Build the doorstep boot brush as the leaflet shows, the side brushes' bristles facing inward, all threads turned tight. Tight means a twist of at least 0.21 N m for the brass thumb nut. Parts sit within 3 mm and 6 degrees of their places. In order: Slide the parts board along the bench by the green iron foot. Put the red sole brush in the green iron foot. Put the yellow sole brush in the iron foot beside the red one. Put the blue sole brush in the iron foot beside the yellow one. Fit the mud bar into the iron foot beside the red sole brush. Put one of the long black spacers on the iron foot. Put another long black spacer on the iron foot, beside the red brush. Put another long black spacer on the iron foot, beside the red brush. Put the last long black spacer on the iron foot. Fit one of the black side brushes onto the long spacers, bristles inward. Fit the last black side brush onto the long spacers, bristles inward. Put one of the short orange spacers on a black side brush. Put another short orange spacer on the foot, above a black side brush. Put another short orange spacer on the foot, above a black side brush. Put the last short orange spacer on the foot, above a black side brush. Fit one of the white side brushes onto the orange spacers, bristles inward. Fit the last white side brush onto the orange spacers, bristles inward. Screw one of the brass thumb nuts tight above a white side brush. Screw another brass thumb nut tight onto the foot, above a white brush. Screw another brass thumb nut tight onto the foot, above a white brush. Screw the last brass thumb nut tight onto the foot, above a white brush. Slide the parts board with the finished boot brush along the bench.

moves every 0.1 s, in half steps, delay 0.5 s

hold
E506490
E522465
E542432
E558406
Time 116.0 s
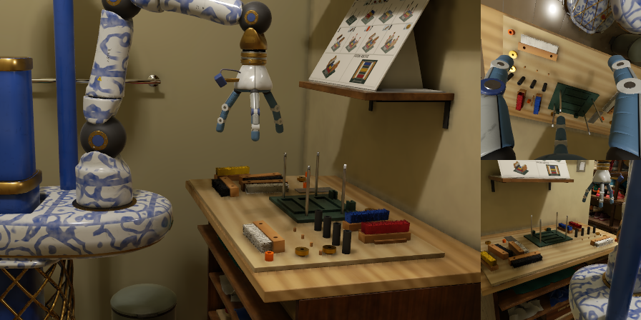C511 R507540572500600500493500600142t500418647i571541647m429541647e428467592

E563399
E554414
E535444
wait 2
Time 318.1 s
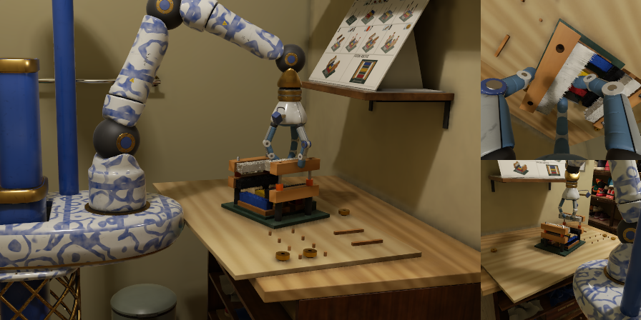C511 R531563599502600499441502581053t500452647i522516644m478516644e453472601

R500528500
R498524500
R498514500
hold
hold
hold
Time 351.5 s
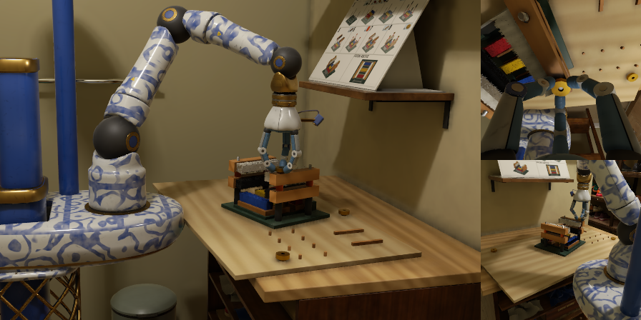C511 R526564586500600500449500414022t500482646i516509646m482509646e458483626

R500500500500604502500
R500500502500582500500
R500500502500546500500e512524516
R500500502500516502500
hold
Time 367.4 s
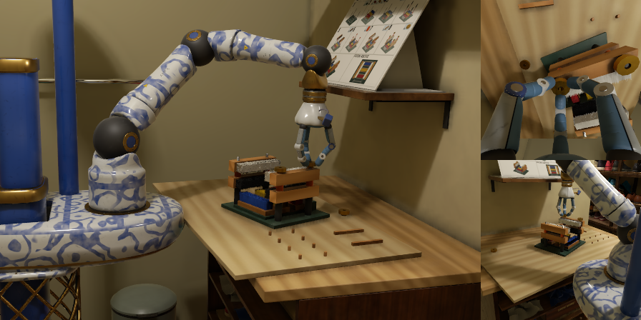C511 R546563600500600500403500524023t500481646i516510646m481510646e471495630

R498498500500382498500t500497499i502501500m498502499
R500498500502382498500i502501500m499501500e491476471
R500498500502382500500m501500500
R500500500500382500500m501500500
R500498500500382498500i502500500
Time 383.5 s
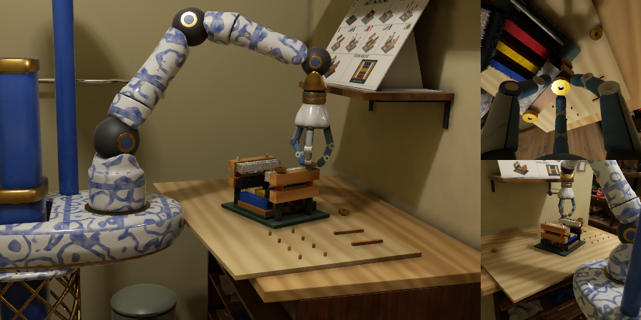C511 R545564601500600500578500437035t500475647i522513647m478513646e467482610

R500500500500384500500
R500498500500382500500
R500498500500382500500
R500500500500382500500
R500500500500382500500
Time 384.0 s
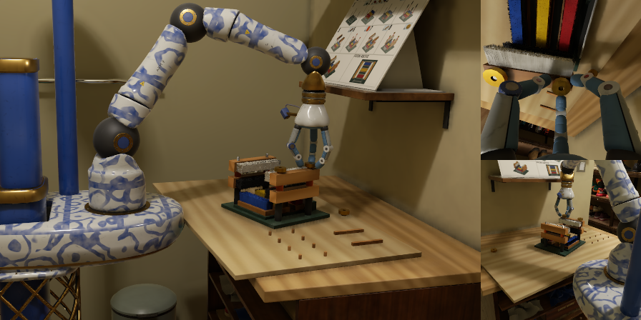C511 R545564601500600500588500547035t500475647i522513647m478513646e467479603

R500500500500382500500
R500498500500384500500e501500488
R500500500500384500500
R498500500500382500500t500502500i498499500m502499500
R500500498500382500500t500504499i496498499m503498499
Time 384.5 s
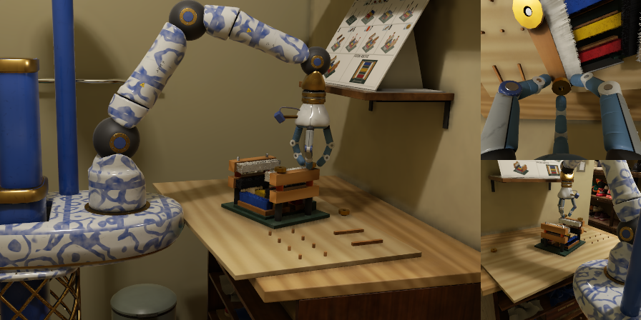C511 R545564601500600500502500600035t500475647i522513647m478513646e467478597

R500498500500390500500t500501500i499499500m501499500
R500500500500430500500
R498500500500472500500t500499500
R500500500
hold
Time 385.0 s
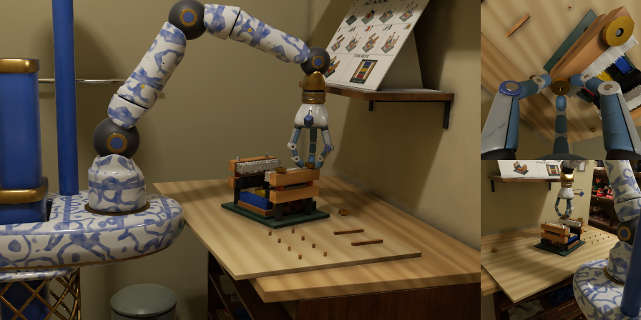C511 R545564600500600500414500551033t500476647i521512647m479513646e467478593

Rt500503500i498499500m502499500
R500500500500506500500t500505500i496498500m504498500
R500500500500518500500i496498500
R500500500500556500500t500499500i496498500m499500500
R498500500500594500500t500502499i498499499m501498499
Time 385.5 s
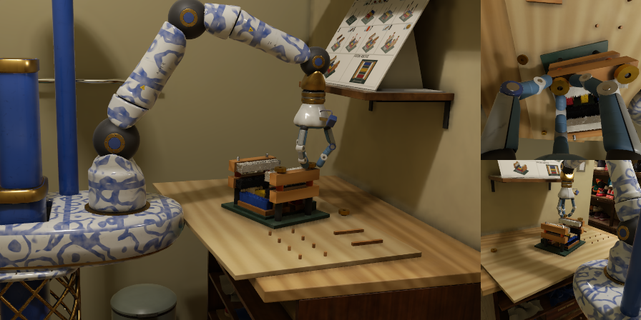C511 R545564600500600500401500511032t500476646i520512647m479512646e467478592

R500500500500614500500t500507498i493497497m507495497
R500500500500618500500t500512495i488494494m513492494e499502524
R500500500500618500500t500513494i485493492m515491492
R500500502500618500500t500511495m514490493
R500500500500618500500i485494492
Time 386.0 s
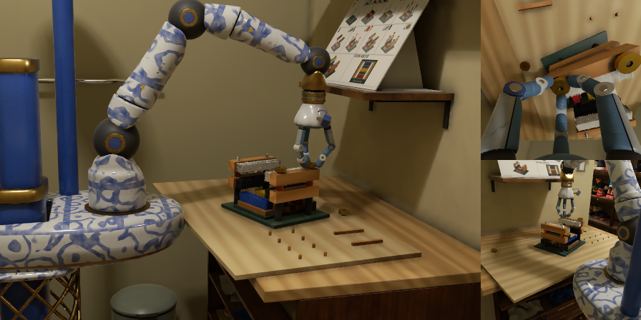C511 R545564600500600500412500547027t500478647i517510647m480512647e467478593

R500498500500618500500
R500498500500618500500
R502500500500618500500
R502500500500618500500e501506526
R500500498500618500500i484495492m513489493
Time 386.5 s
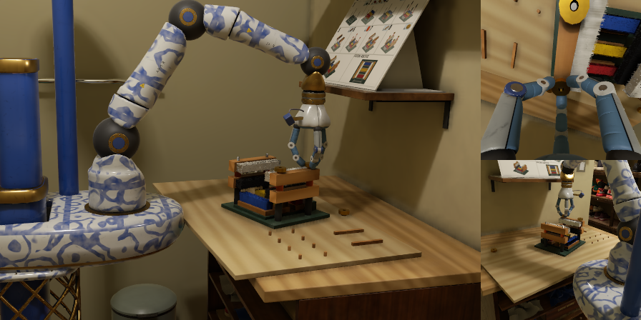C511 R545564600500600500498500600023t500481646i517508646m483511646e467478598

R500500498500618500500
R500500498500618502500
R500500498500618502500
R500500498500618500500
R500500496498618500500i484496493e501508528
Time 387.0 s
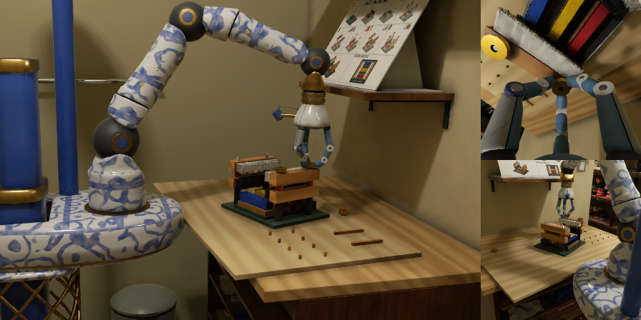C511 R545564601500600500586500550023t500481646i517508646m483511646e467479604

R500500496498620500500
R498500496500618500500
R498500496500618500500
R498500496500618502500e504518533
R498500498500618502500
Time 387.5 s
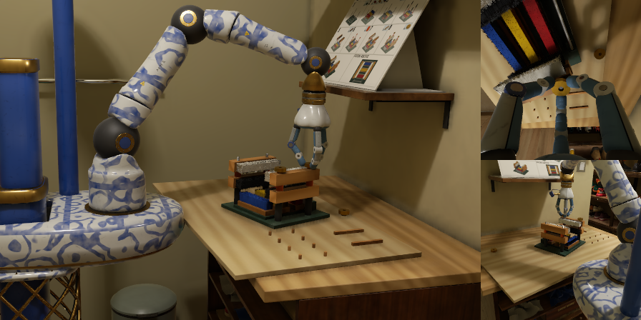C511 R546564601500600500586500449023t500481646i517508646m483511646e467481610

R496502498498618500500
R496502498498618500500
R496500498500618502500i483497493m513490493
R496502498500618502500e508526535
R496502500500620502500
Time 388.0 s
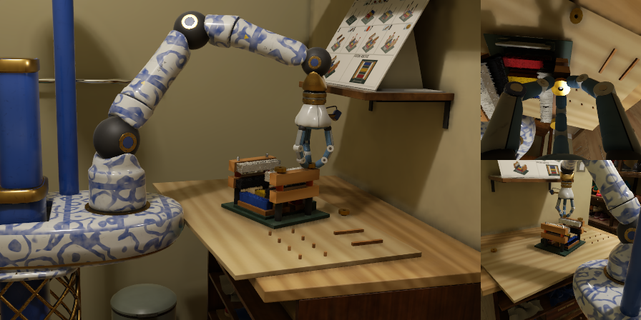C511 R546564601500600500498500400023t500481646i517508646m483510646e468485617

R496500500498618502500
R498502500500618502500
R498502500500610500500
R498500502500570500500
R498500502500528502500
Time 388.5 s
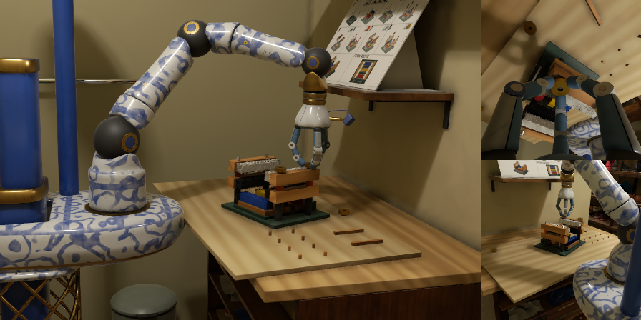C511 R546564601500600500417500444023t500481646i516509646m482510646e469489624

hold
hold
R500500502500492500500t500509496i489497495m511493494
R500500502500478500500t500503499i496499499m504498499
R498500502500440500500t500499500i501500500m499500500e495488491
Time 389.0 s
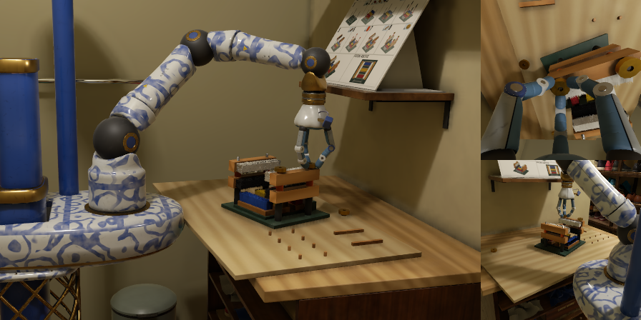C511 R545564601500600500403500526023t500481646i516509646m482510646e470495631

R498500502500402500500t500499500i501500500m499501500
R498502502500382500500t500499500i501501500m499501500
R500500502500376500500t500499500i501502500m498502500
R500500500502376500500t500497500i503502500m497502500
R500498500502378500500t500497499i503501499m498501500e494478469
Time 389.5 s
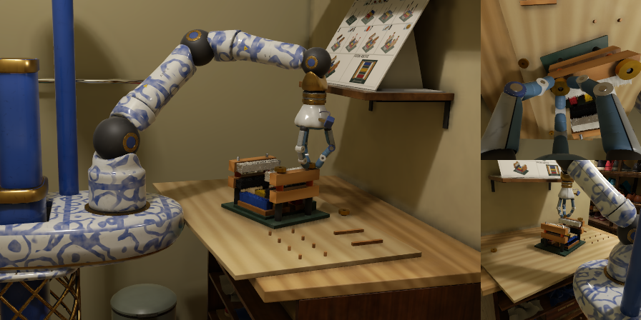C511 R546564601500600500400500508025t500480647i517509647m481510647e470494630

R500498500502380498500t500498499
R500500502500380498500i502501500
R500500498500380500500
R500498498500380500500m500501500
R500498500502380500500t500500501
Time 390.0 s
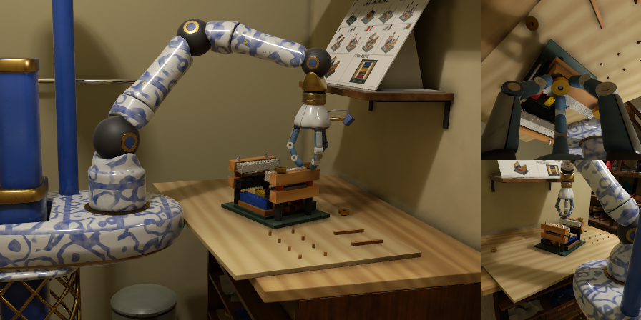C511 R545564601500600500446500416033t500476647i520512646m478512647e468487621

R498498500502380500500
R500500500500380500500e499490478
R500500500500382500500
R500500502502380500500
R500498500502380500500
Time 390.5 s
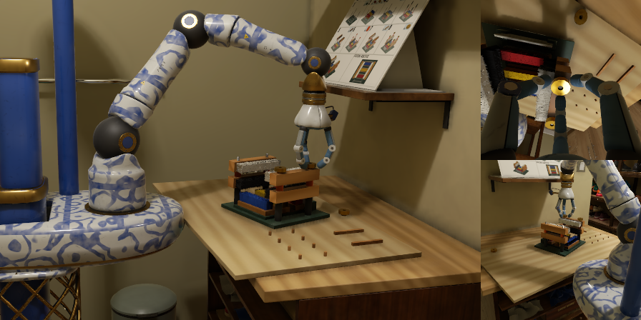C511 R545564601500600500549500413035t500475646i521513646m478513647e467482613

R500498500500380500500
R500498500500380500500t500501500i499499500m502499500
R500500500500380500500t500504498i496498498m505497498
R500500498502388500500t500501500i499499500m502499500e500498486
R500500500500428500500
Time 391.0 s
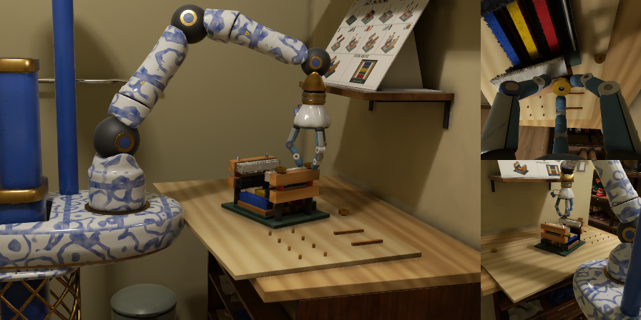C511 R545564601500600500600500502035t500475647i522513646m478513647e467480606

R500500500500472500500
hold
hold
R500500500500506500500t500503500i498499500m502499500
R500500500500520500500t500506500i496498500m504497500
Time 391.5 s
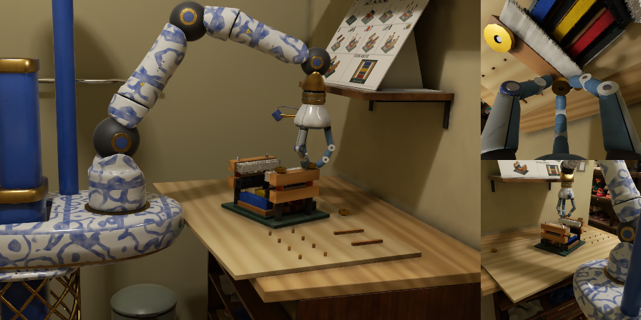C511 R545564601500600500556500583031t500477647i520511646m480511646e467479602

R500500500500558500500m504497500
R500500500500596500500t500501500i496498501m502499500
R500500502500614500500t500505498i494498498m506496497
R500500500500618500500t500513494i485493492m515491492
R500502500500620500500t500519490i477489485m523486485
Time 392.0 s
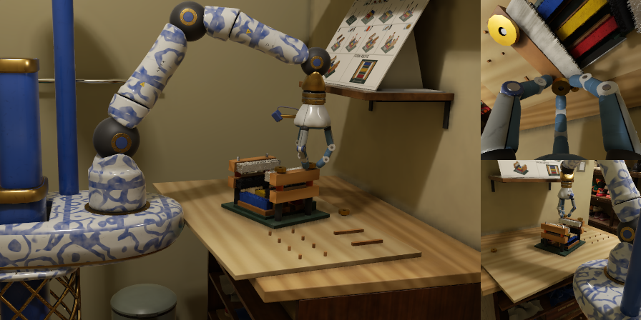C511 R545564601500600500559500580028t500479647i519511646m481511647e467479602

R500500500500620500500t500519490i476489485m524485484
R500500500500620500500e502510531
R500500498500620500500i477490486
R500500498498620502500i476491486
R498500498500618502500
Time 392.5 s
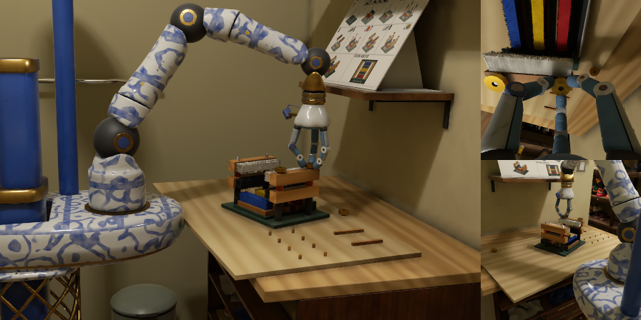C511 R545564601500600500600500497023t500482646i517508646m483511646e467480606

R498500500500602500500
R498500500500578500500
R498500498498546500500
Ri475492486m522483485
hold
